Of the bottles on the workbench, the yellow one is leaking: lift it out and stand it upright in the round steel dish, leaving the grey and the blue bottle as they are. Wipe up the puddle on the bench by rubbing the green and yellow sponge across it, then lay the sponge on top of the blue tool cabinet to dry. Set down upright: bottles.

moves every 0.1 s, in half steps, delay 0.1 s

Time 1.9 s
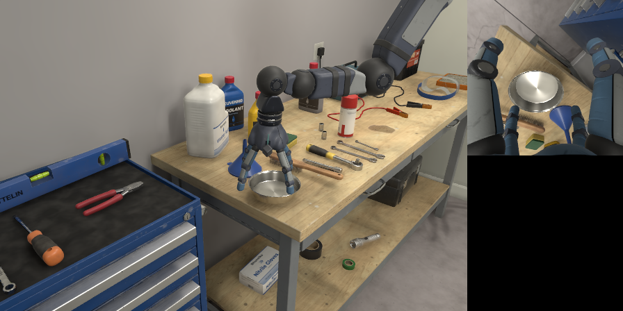C526 R519623475497600499438499578150t500414647i586500647m500586647r414500647e586563491

hold
Ri503500499r497500499
Ri511500495r489500495
Ri517500491r483500491
Ri521500487r479500487
Ri517500489r483500489
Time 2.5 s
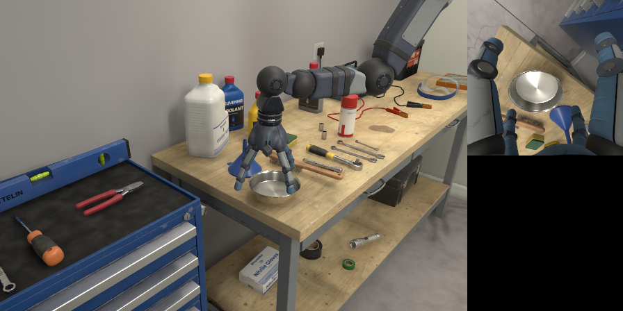C526 R519623475497600499438499578150t500414647i598500641m500586647r402500641e586563491

Ri512500492r488500492
Ri508500494r492500494
hold
hold
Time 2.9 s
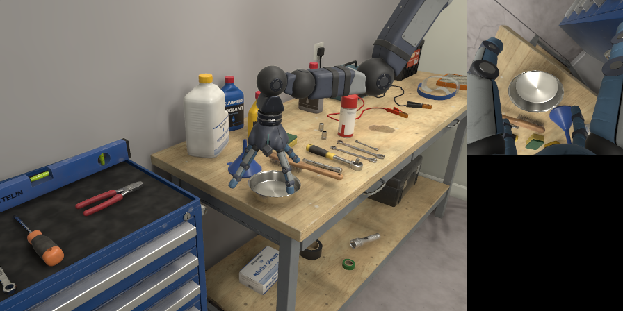C526 R519623475497600499438499578150t500414647i613500630m500586647r387500630e586563491

R500498504499502503500t500504500m500496500
R499492512498504505500t500507500m500493500
R498486525498510510500t500510500m500490500
R495480537498514514500t500510500m500490500
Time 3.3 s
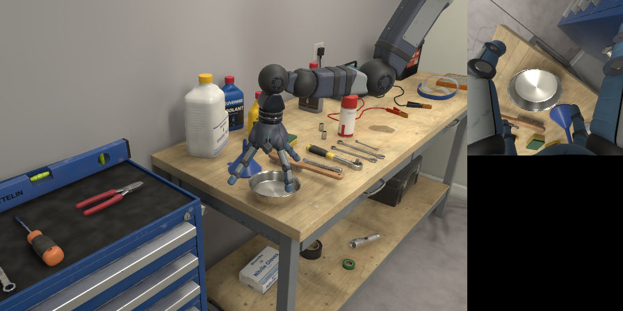C526 R519622477493600499441497580141t500421647i614500629m500578647r386500629e589565493

R495474551495520518500t500509500m500490500
R494468558495522522500t500507500m500489500
R492464563496526524500t500505500m500489500
R492464568496526524500t500505500m500489500
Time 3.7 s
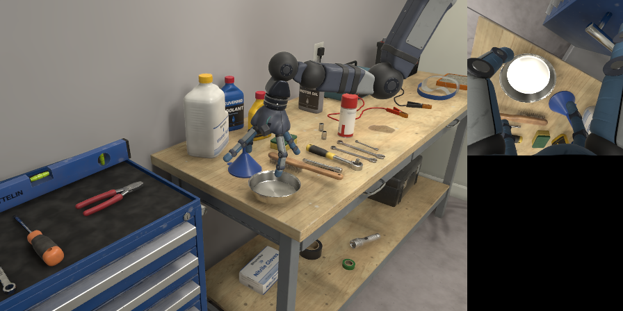C526 R518616488480598497453493588120t500431647i614500629m500567647r386500629e594567496

R490462569498528523500t500506500m500489500
R491462570497528521500t500507500m500489500
R490460573497528521500t500508500m500489500
R492460577498530519500t500508500m500489500
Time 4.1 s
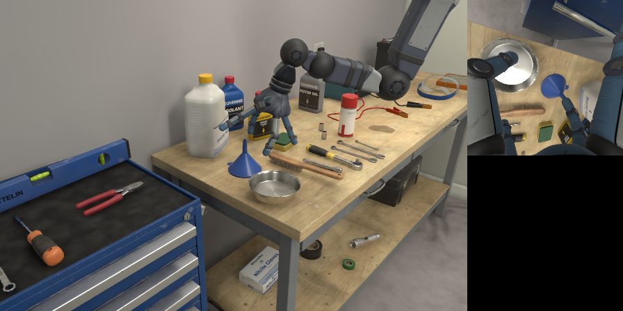C526 R515608502464593500473489596100t500438647i614500629m500554647r386500629e601570501

R487458581498532514500t500508500m500488500
R484456585495534509500t500508500m500489500
R479464587494536505500t500507500m500495500
R472476586494534505500t500508500m500496500
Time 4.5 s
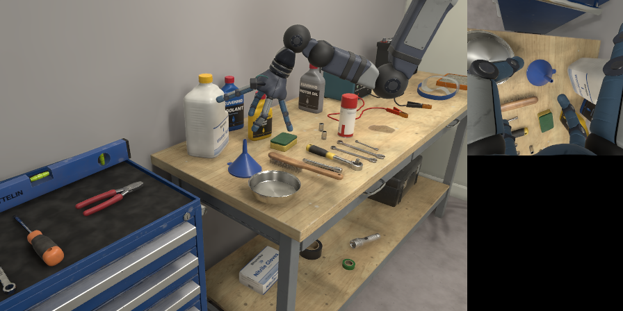C526 R512598520456589507498491600077t500448647i614500629m500542647r386500629e601570504

R465494585495534509500t500510500
R458510584495532513500t500501499m500497499
R456522576496528515500t500509498i499500501m500486496r501500501
R457526564499524516500t500503500i500500499m500500499r500500499
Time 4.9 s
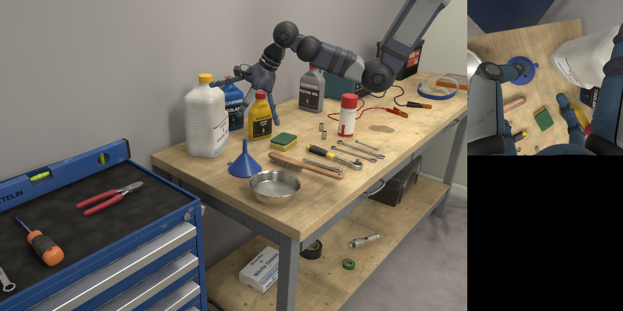C526 R504598538452587514523496597067t500455647i614500629m500539647r386500629e595567509

R466524551500518513500t500504500
R475518536499512512500t500501501m500507502
R484512518i504500496m500503501r496500496
Ri504500496r496500496
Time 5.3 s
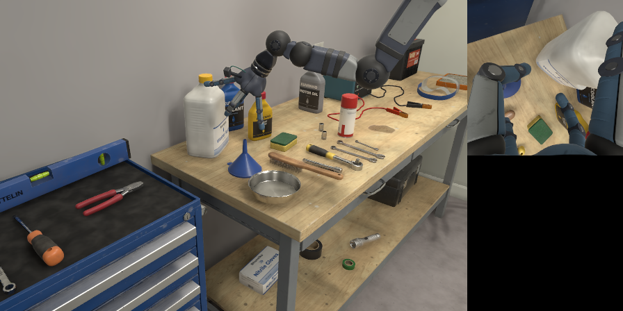C526 R497603548447583519535500594062t500460647i611500632m500539646r389500632e592566513

R497500499501500502500i504500496r496500496
Ri504500496r496500496
Ri504500496r496500496
Ri504500496r496500496
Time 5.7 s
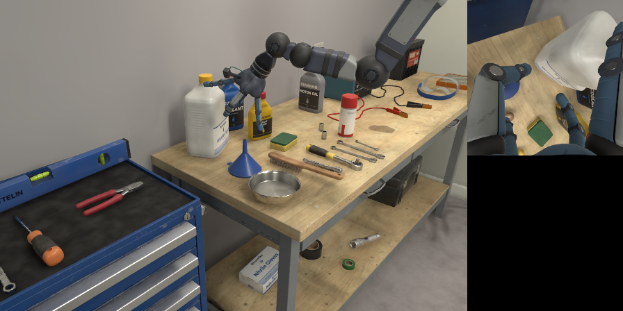C526 R497603548446582520535500594062t500461647i611500632m500539647r389500632e592566513

R502496499
R502482499e502482499
R500464500e502464499
R498452501i504500496r496500496e500454500
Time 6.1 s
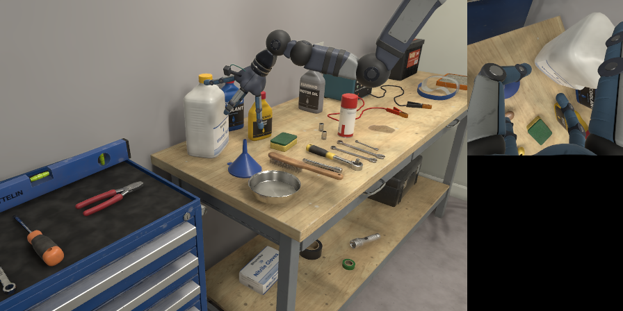C526 R497599548446582520535500594062t500461647i611500633m500539647r389500633e592562513

R500448500e498456501
R500450500e498458501
R500458500i504500496r496500496e500460500
R500470500e502460499
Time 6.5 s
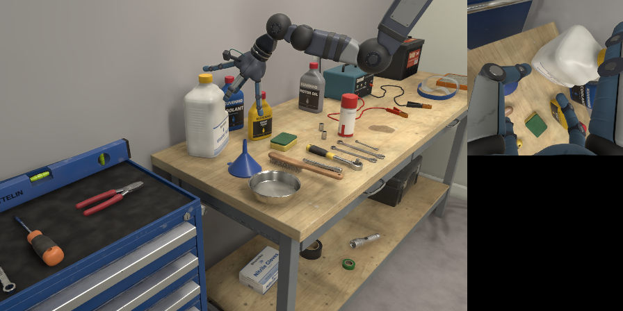C526 R497588548446582520535500594062t500461647i610500633m500539647r390500633e592553513

R500484500e504468498
Ri504500496r496500496
hold
hold
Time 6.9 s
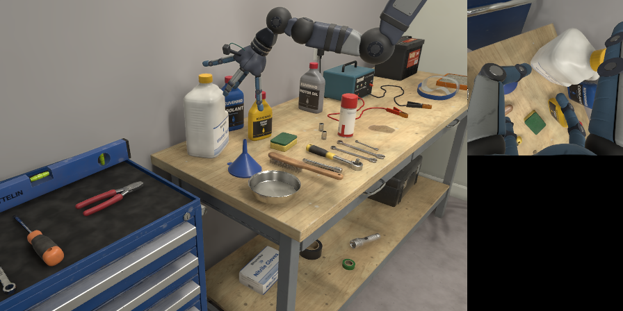C526 R497586548446582520535500594062t500461647i610500633m500539647r390500633e592549513

hold
Ri504500496r496500496
B500495499
B500484497
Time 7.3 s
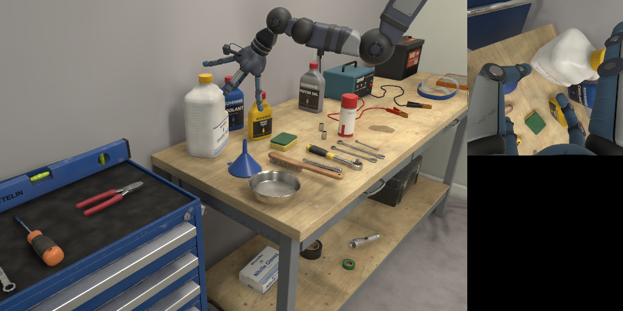C526 R497586548446582520535500594062t500461647i610500633m500539647r390500633e592549513

Ri506500494 B500470494
Rr496500496 B500457491
B500446489
R501500502i504500496 B500440488
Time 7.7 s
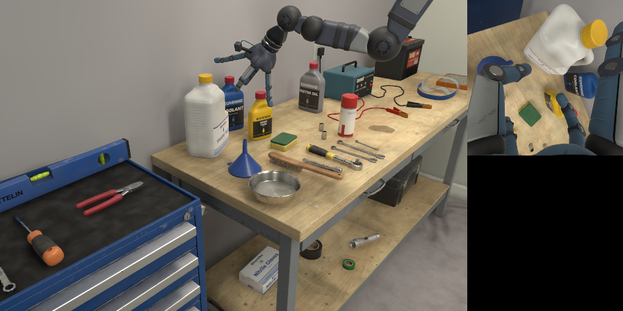C526 R510586563447582521537500593062t500461647i611500632m500539647r390500634e605549526

B500438488
Rr496500496 B500440488
B500446489
B500455491
